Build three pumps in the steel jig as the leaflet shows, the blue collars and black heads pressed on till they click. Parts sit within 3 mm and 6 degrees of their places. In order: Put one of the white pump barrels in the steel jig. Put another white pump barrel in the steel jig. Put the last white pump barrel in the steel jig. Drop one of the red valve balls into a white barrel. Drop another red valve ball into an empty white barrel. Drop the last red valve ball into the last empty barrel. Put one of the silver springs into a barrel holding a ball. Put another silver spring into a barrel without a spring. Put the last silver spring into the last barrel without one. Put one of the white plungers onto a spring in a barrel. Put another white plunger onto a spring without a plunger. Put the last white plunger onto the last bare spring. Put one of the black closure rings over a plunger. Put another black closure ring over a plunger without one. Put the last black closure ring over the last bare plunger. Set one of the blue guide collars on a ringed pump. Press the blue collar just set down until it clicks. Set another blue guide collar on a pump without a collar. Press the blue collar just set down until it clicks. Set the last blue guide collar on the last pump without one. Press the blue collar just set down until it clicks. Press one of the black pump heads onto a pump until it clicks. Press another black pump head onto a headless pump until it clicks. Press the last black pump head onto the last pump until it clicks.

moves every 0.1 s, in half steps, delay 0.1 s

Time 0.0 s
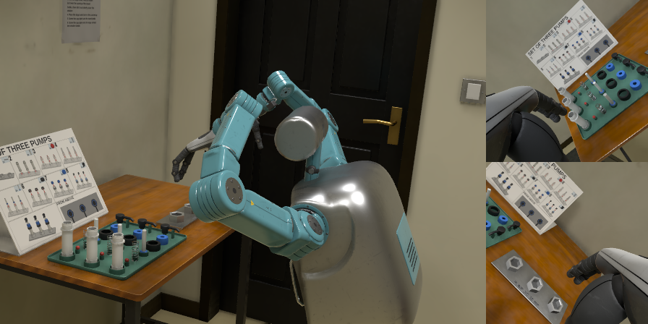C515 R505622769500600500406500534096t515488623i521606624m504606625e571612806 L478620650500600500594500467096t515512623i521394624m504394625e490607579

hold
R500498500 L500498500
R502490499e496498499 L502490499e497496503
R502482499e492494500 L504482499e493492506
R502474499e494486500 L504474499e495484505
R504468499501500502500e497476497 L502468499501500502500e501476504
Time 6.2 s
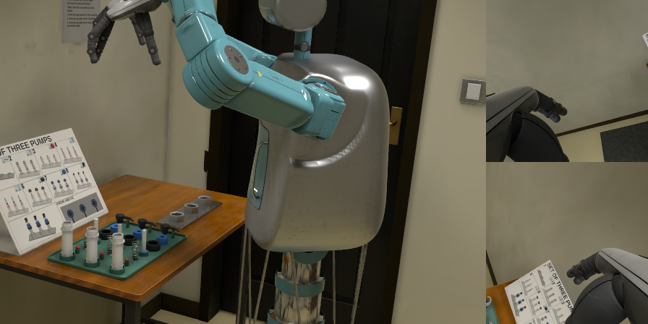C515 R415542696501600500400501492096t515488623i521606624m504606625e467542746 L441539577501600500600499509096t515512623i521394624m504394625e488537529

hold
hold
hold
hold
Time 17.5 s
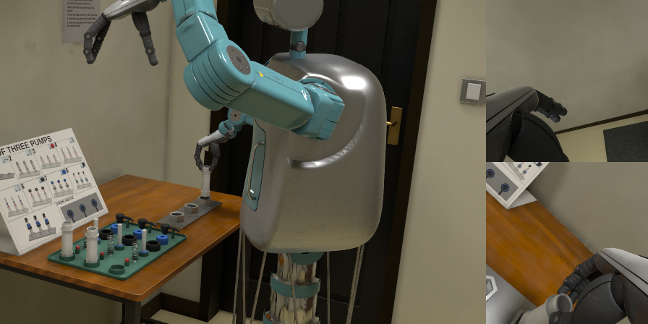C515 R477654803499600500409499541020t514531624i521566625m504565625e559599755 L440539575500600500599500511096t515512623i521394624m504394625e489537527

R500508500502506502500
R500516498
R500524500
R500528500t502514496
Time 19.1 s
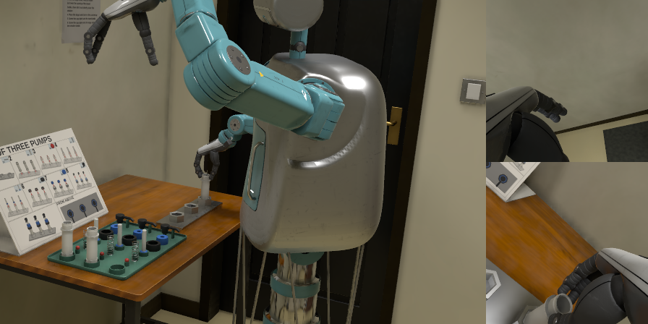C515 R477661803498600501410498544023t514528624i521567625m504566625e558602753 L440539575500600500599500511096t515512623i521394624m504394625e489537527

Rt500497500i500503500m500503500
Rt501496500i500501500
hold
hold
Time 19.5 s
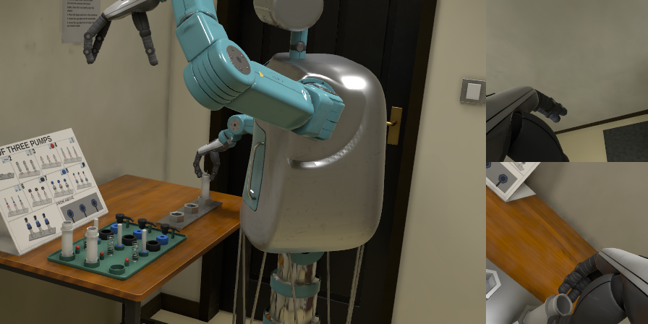C515 R477661803498600501410498544030t515525624i521570625m504570625e558602753 L440539575500600500599500511096t515512623i521394624m504394625e489537527

R496496491
R490488478
R478484455t500499500i500501500m500501500
R465486430
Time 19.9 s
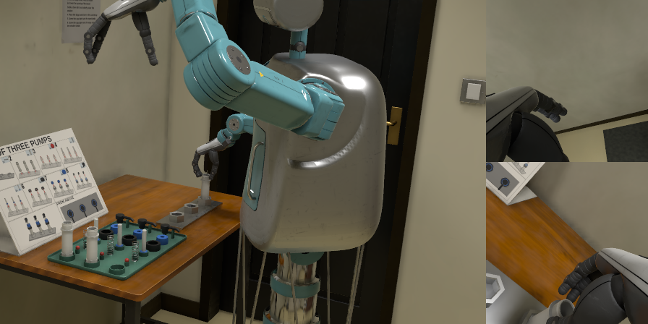C515 R475660800498600501410498544031t515524624i521570625m504570625e558602752 L440539575500600500599500511096t515512623i521394624m504394625e489537527

R455490410
R450494401500498500500t500499500
R449496396
R449496396498498500500
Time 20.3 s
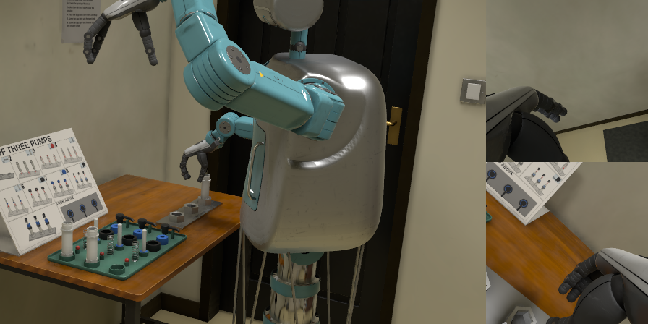C515 R467658783498600501410498544033t515523624i521571625m504571626e558607748 L440539575500600500599500511096t515512623i521394624m504394625e489537527

R449496396
R451498399
R449498398
R449498396
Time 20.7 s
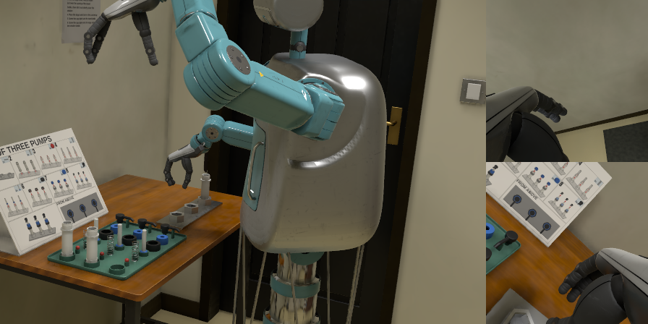C515 R454657758498600501410498543033t515522624i521571625m504571626e551616743 L440539575500600500599500511096t515512623i521394624m504394625e489537527

R449498396500498500500
R449498398
R449496398498498498500
R449496396
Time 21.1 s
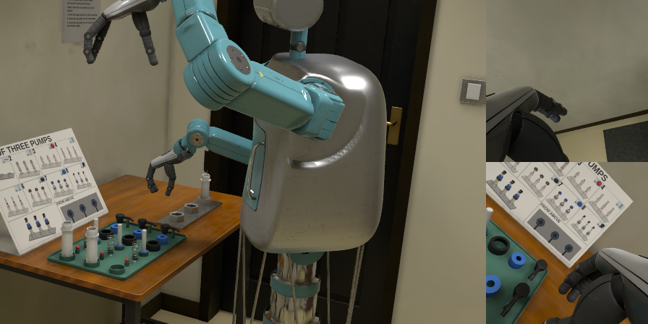C515 R443657736499600501410498543033t515522624i521571625m504571626e539625736 L441539575500600500599500511096t515512623i521394624m504394625e489537527

R451498397498498500500
R451498397
R449498398500498500500
R449498398
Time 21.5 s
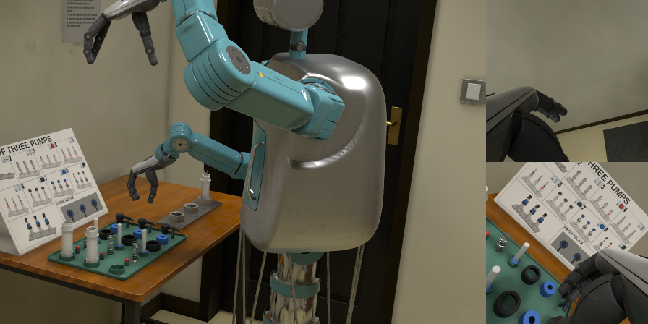C515 R433656714499600500409499542033t515522624i521571625m504571626e523631725 L441539575500600500599500511096t515512623i521394624m504394625e488537527

R449496396e432508440
R449496396498498500500e427496457
R449498396e422488470
R449498396498498500500e417480476
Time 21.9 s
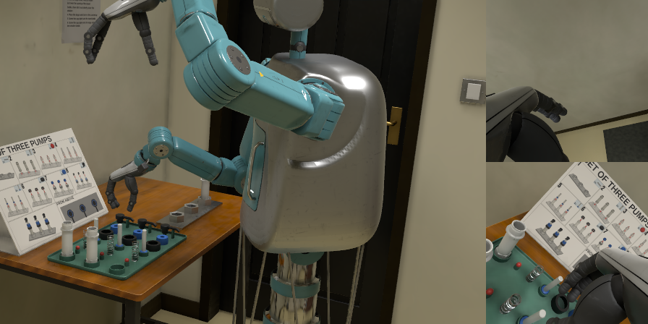C515 R423656694500600500409499541033t515522624i521571625m504571626e508633713 L440539575500600500599500511096t515512623i521394624m504394625e489537527

R451500399e414472479
R453502405500498500500e416466480
R462506423e432468481
R474508446e454476487
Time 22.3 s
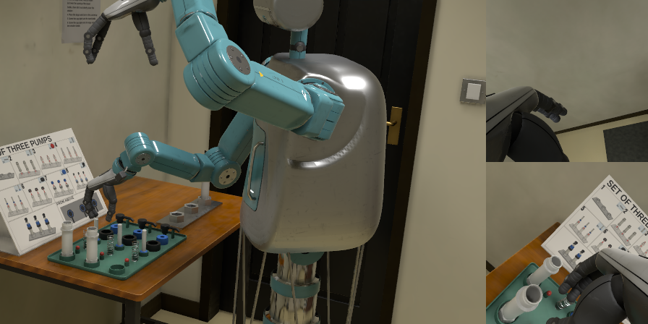C515 R411656671500600501408500540033t515522624i521571625m504571626e489627708 L440539575500600500599500511096t515512623i521394624m504394625e489537527

R486510469e474484495
R494506487
hold
hold
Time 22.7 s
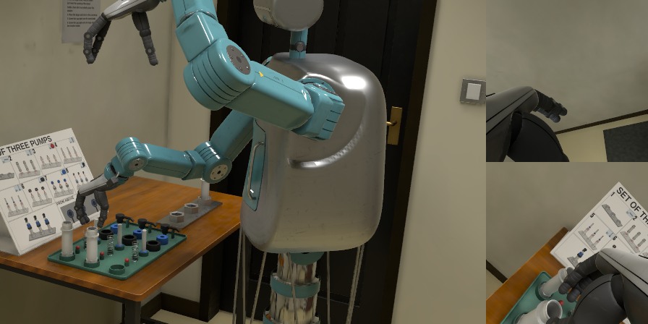C515 R408657665500600501408500540033t515522624i521571625m504571626e482623706 L440539575500600500599500511096t515512623i521394624m504394625e489537527

hold
R500512502
R500522502
R500526500
R500524500498500500500
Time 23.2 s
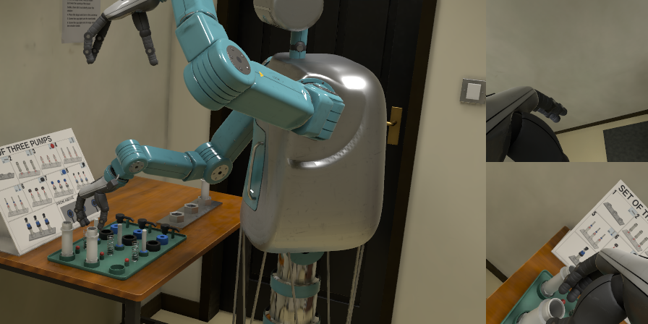C515 R408660665500600500408500540033t515522624i521571625m504571626e483624706 L440539575500600500599500511096t515512623i521394624m504394625e489537527

R500516500
hold
hold
Rt500503500i500497500m500497500
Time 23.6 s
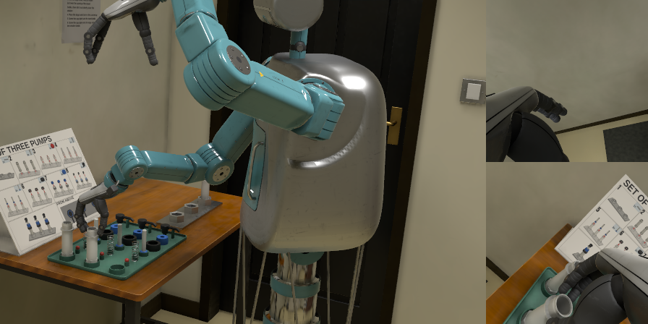C515 R408663665500600499408500540033t515522624i521571625m504571626e484624706 L440539575500600500599500511096t515512623i521394624m504394625e489537527

Rt500505500i500495500m500494500
Rt500505500i500495500
Rt500505500i500495500m500494500
Rt500504500i500495500m500494500
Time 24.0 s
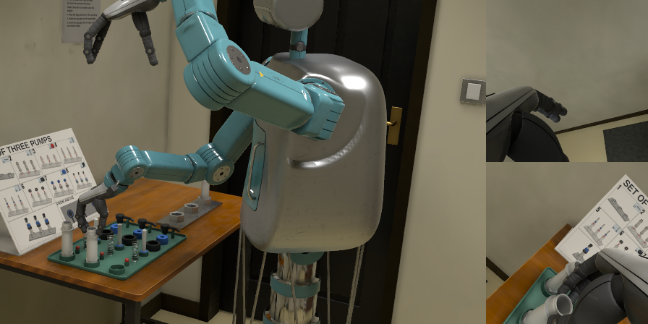C515 R408663665500600499408500540024t515527624i521566625m504566626e484624706 L440539575500600500599500511096t515512623i521394624m504394625e489537527

Rt500501500i500499500m500499500
Rt501507498i500497499m500499499
Rt501513496i499494498m500497498
R500496500t501517495i499490497m500495497
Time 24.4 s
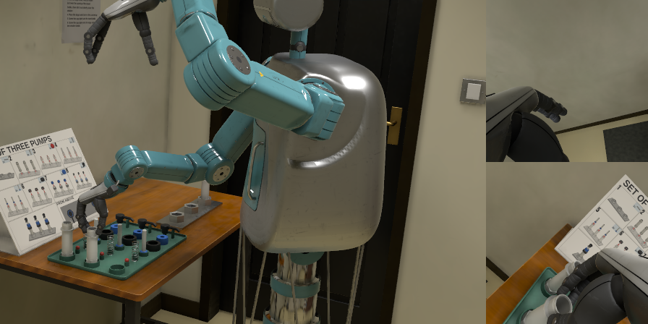C515 R408663665500600499408500540022t515528624i521565626m504564626e484624706 L440539575500600500599500511096t515512623i521394624m504394625e489537527

R502482500t501515496m501494498
R501462504i500489497m501493498
R508438514
R513422527
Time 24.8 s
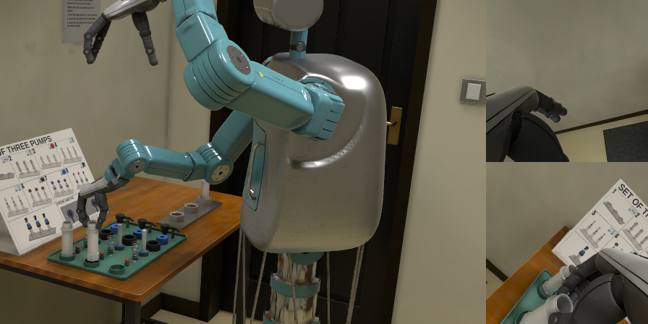C515 R409657666500600499408500540020t515529624i522564625m504564626e484624706 L440539575500600500599500511096t515512623i521394624m504394625e489537527

R525424552
R535438572e510496563
R544462588
R549482595
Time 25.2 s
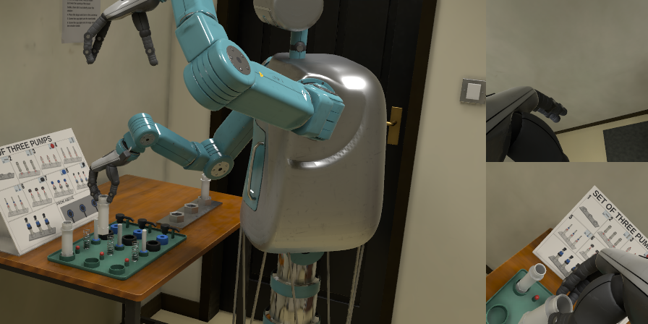C515 R414643677499600499408500540020t515529624i522564625m504563626e484623715 L440539575500600500599500511096t515512623i521394624m504394625e489537527

R550496597
R548502597
R548504597
R548504599e573474586
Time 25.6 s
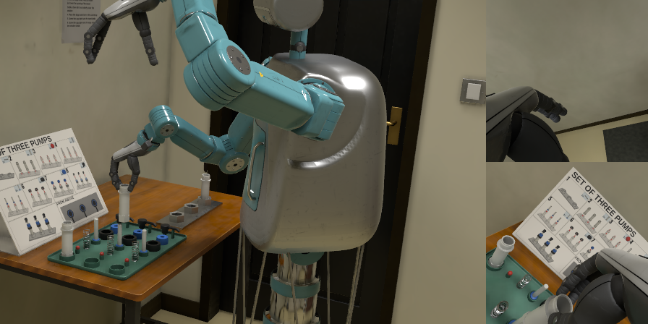C515 R425642698500600499408500539020t515529624i522564625m504563626e496623732 L440539575500600500599500511096t515512623i521394624m504394625e489537527

R548506599e577464586
R548504597
R549504595
R548504597t503516496
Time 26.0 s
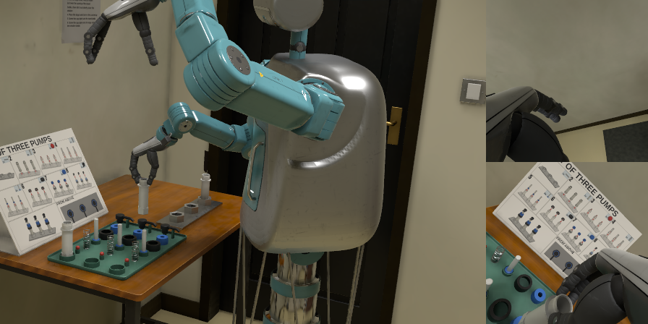C515 R436643719500600499408500540020t515529624i522564625m504563626e513616750 L440539575500600500599500511096t515512623i521394624m504394625e489537527

R548504597
R548504597502500500500
R550504597
R550504597
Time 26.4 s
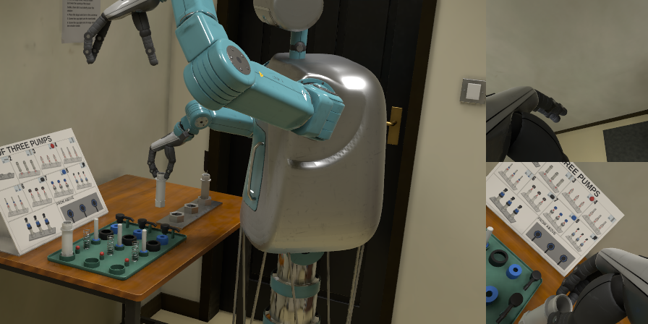C515 R445644737500600499408500539020t516529624i522564625m504563626e533605760 L440539575500600500599500511096t515512623i521394624m504394625e489537527

R548504597
R548506599
R548510599
R549514595
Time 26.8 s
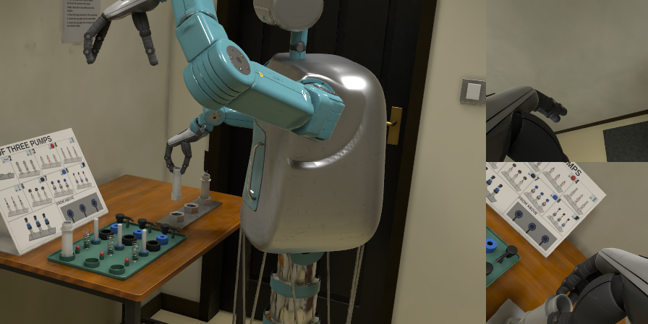C515 R457645761500600499408500539020t516529624i522564625m504563626e550599759 L440539575500600500599500511096t515512623i521394624m504394625e489537527

R544524586
R538534575e524506482
R525536550e510520480
R511532525
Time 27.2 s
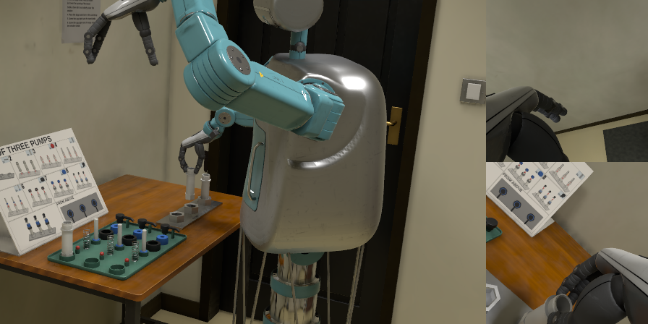C515 R466650778500600499408500540020t516529624i522564625m504563626e559596757 L441539575500600500599500511096t515512623i521394624m504394625e489537527

R505520507
R502510500
R498502500
hold
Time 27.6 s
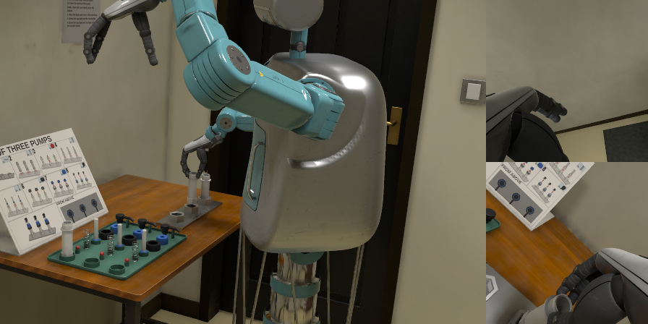C515 R467654780500600500408500540020t516529624i522564625m504563626e559598755 L440539575500600500599500511096t515512623i521394624m504394625e489537527

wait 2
R500502500500502500500
R500504500500506500500
R500506500500508498500
R500508500498506498500
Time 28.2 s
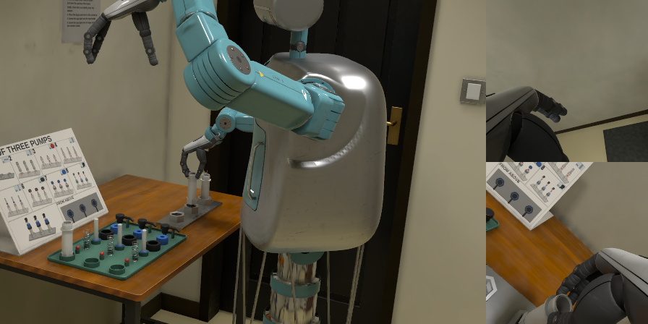C515 R466655780500600500409500541020t516529624i522564625m504563626e559599755 L440539575500600500599500511096t515512623i521394624m504394625e489537527

R500516500t501515496
R500524500
R502528500
R500526500
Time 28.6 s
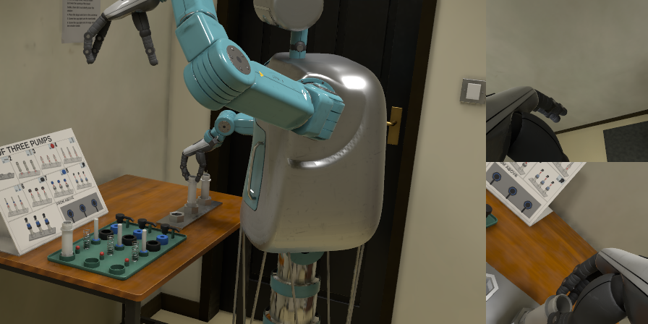C515 R466657780501600499410501544020t516529624i522564625m504563626e558601754 L440539575500600500599500511096t515512623i521394624m504394625e489537527

R500516500
hold
hold
hold
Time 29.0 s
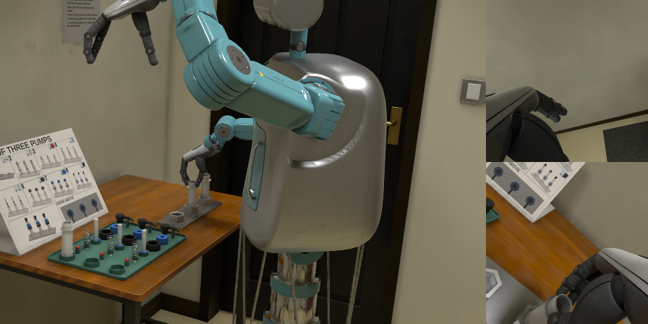C515 R466662780501600499410501544020t515529624i522564625m504563626e558602753 L440539575500600500599500511096t515512623i521394624m504394625e489537527

hold
Rt501512497i499493498m500496498
Rt500504499i500498499m500499499
Rt500499500i500501500m500501500
Rt500499500i500501500m500501500
Rt500498500i500502500m500502500
Rt500498500i500502500m500502500
Rt500495500i500505500m500506500
Rt500497500i500504500m500505500
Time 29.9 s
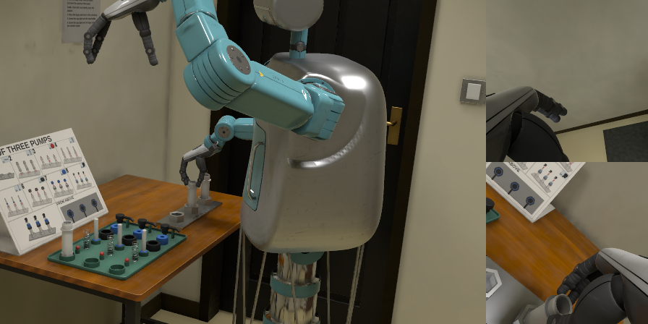C515 R466662780501600499410501544026t515526625i522567625m504566626e558602753 L440539575500600500599500511096t515512623i521394624m504394625e489537527

Ri499502500m500503500
hold
R498498498
R492492488
R481486474t500499500i500501500m500501500
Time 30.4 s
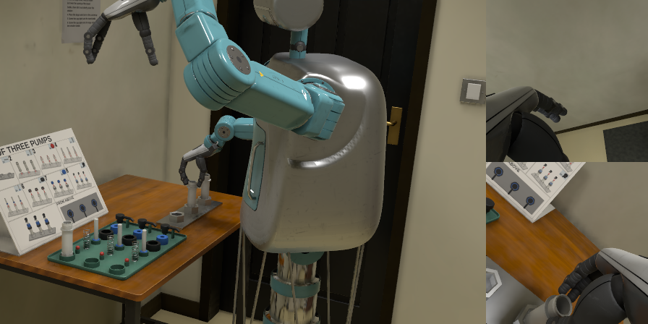C515 R466661780501600499410501544032t515523625i521570625m504571626e558602753 L440539575500600500599500511096t515512623i521394624m504394625e489537527

R465486452
R452488434
R442490419
R440492413
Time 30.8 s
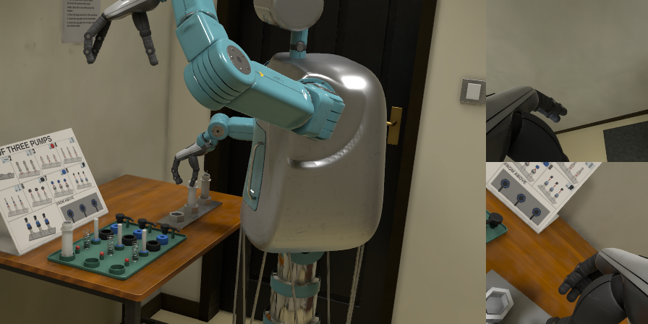C515 R461659772501600499410501544033t515523625i521571625m504571626e553606752 L441539575500600500599500511096t515512623i521394624m504394625e489537527

R438496412500498502500
R438496412
R438496412500498500500
R438496412
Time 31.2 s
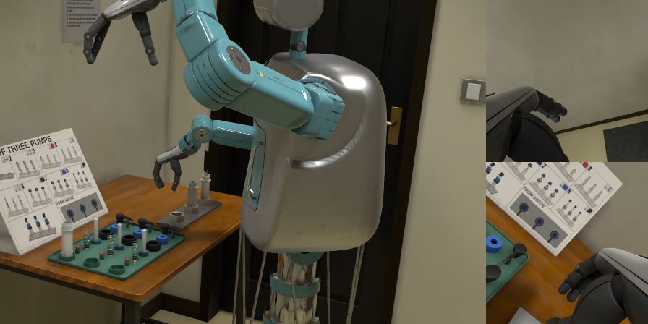C515 R446658752500600499410500543034t515522625i521571625m504571626e541614750 L441539575500600500599500511096t515512623i521394624m504394625e489537527

R438498412
R438498410
R438496410500498500500
R438496412
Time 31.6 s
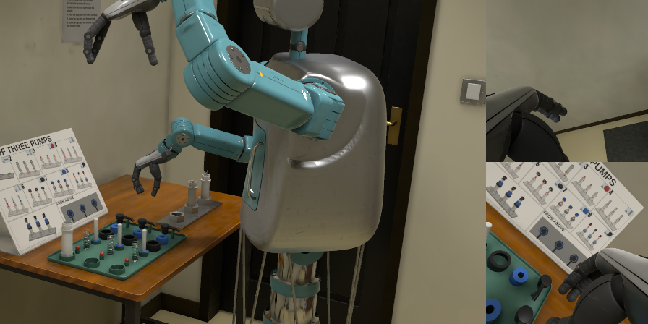C515 R433657733500600500410501543034t515522625i521571625m504571626e524622743 L440539575500600500599500511096t515512623i521394624m504394625e489537527

R438498412500498502500
R438498412
R438496412
R438496410500498500500
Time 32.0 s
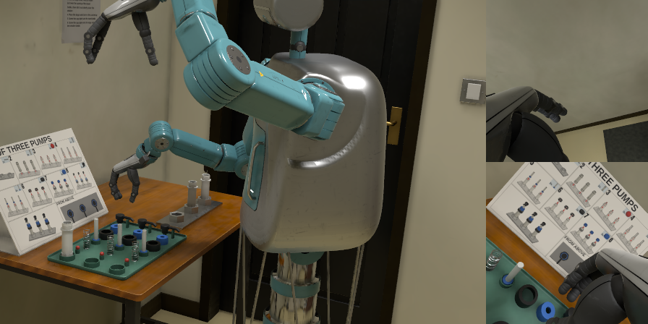C515 R421657716500600500409500542034t515522625i521571625m504571626e507627731 L440539575500600500599500511096t515512623i521394624m504394625e489537527

R438496410
R438496412
R438498412500498502500
R440500413e435474448
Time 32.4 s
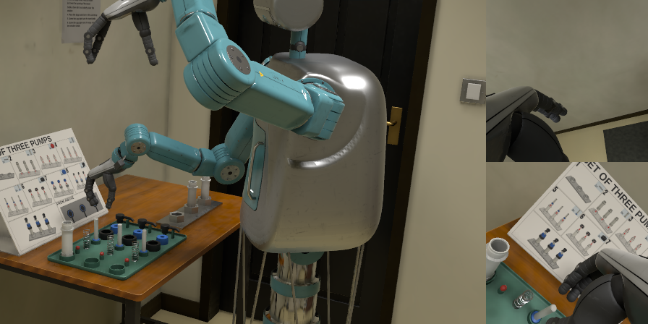C515 R407656697501600500409500541034t515522625i521571625m504571626e491627716 L440539575500600500599500511096t515512623i521394624m504394625e489537527

R443500416e429462468
R447502426498498500500e431456478
R462508446498498500500e450464484
R476510467e472478484
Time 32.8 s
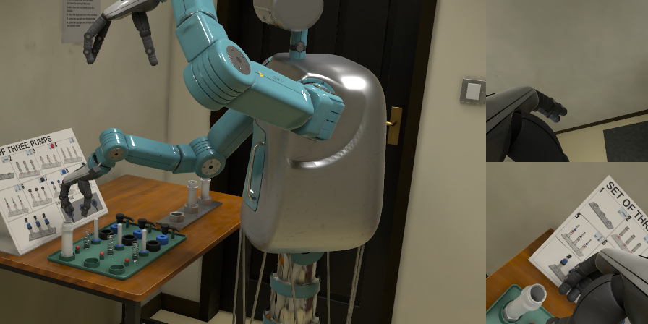C515 R393656677500600501408500540034t515522625i521571625m504571626e477619707 L440539575500600500599500511096t515512623i521394624m504394625e488537527

R489508484
hold
hold
hold
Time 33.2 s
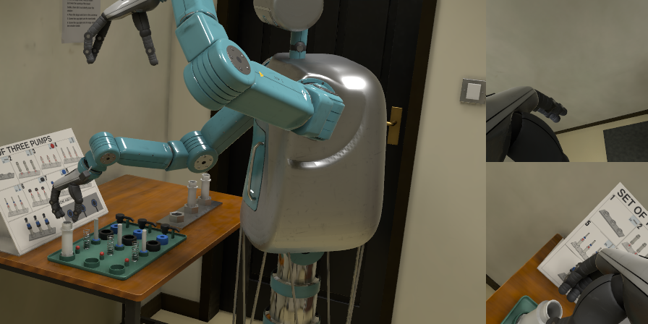C515 R390657673500600500408500540034t515522625i521571625m504571626e473616705 L441539575500600500599500511096t515512623i521394624m504394625e488537527

hold
hold
hold
R502500502
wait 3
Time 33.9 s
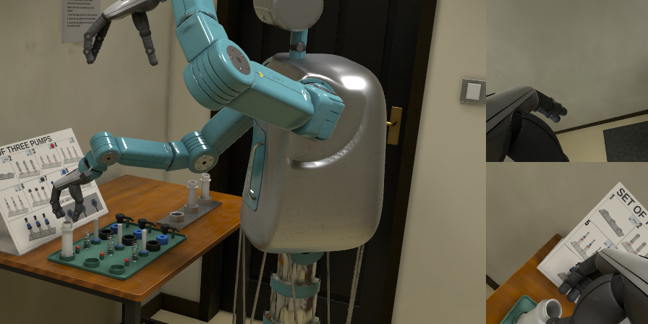C515 R390657673500600500408500540034t515522625i521571625m504571626e473616705 L440539575500600500599500511096t515512623i521394624m504394625e489537527

R500512498
R500524498
R500528500
R498522500
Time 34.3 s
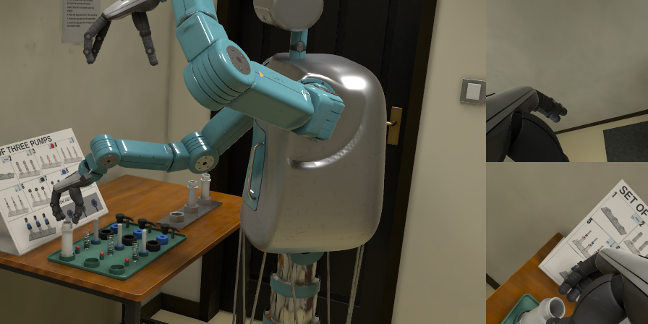C515 R390660673500600500408500540034t515522625i521571625m504571626e474617705 L440539575500600500599500511096t515512623i521394624m504394625e489537527

R498514500
hold
hold
Rt500504500i500497500m500496500
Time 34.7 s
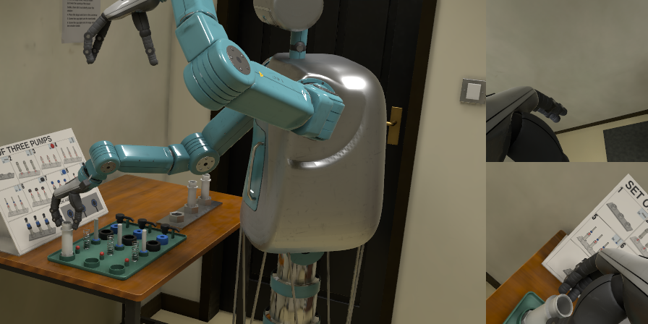C515 R390663673500600500408500540034t515522625i521571625m504571626e474617704 L440539575500600500599500511096t515512623i521394624m504394625e489537527

Rt500506500i500495500m500494500
Rt500506500i500495500m500494500
Rt500505500i500495500m500494500
Rt500502500i500494500m500494500
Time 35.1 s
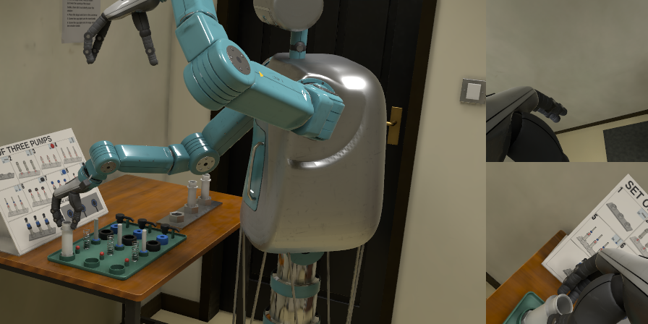C515 R390663673500600500408500540024t515527625i521566626m504566626e474617704 L440539575500600500599500511096t515512623i521394624m504394625e489537527

Rt500503499i500498499m500498499
Rt501510497i500495498m500498498
Rt502517495i500493497m500497498
R500496500t501517495i499491497m500495498
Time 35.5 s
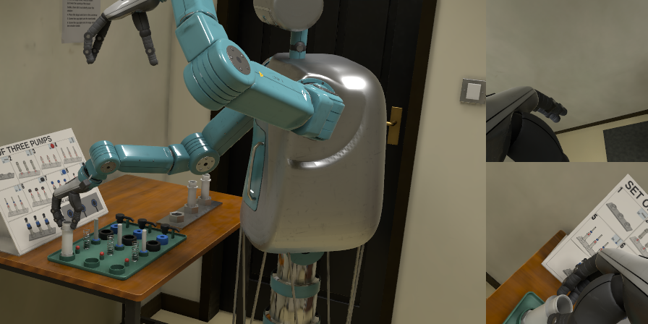C515 R390663673500600500408500540021t515528624i521565625m504564625e474617704 L440539575500600500599500511096t515512623i521394624m504394625e489537527

R500482500t501513496i499492498
R502464502t501510497i499493498m501496498
R507440507
R517426520
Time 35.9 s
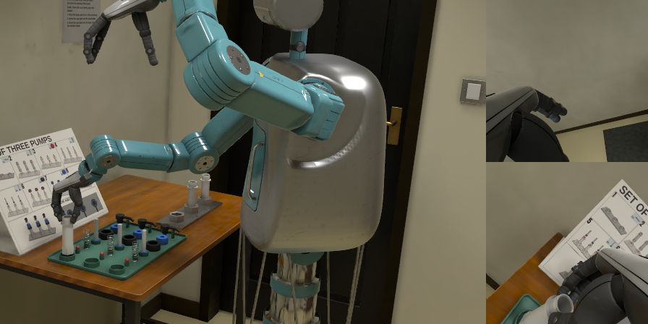C515 R390658673500600500408500540020t515529624i521565625m504565625e474617705 L440539575500600500599500511096t515512623i521394624m504394625e489537527

R534438543t501511497
R554464570t501513497i500492498m500495499e533514572
R563488582t501515496i500491497e549518583
R567500584m500494498e559516583
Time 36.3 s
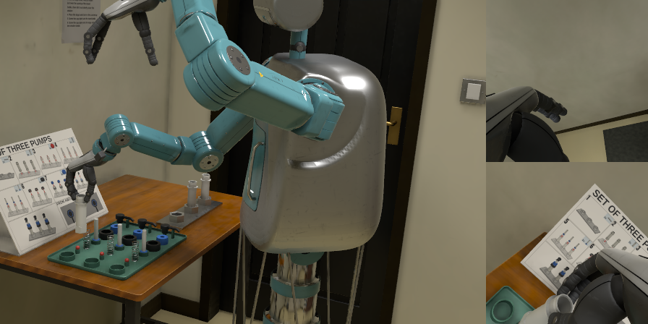C515 R399646684499600500408500540020t515529624i521564625m504565625e477618714 L440539575500600500599500511096t515512623i521394624m504394625e489537527

R567506584t502515496
R567508584
R567508584
R567508586
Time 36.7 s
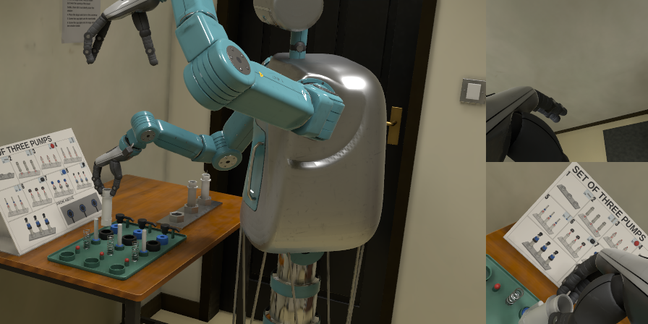C515 R413647702500600500408500540020t515529624i522564625m504564625e491621732 L440539575500600500599500511096t515512623i521394624m504394625e489537527

R565508586
R565506584
R567506584e583458573
R567506584e586450570
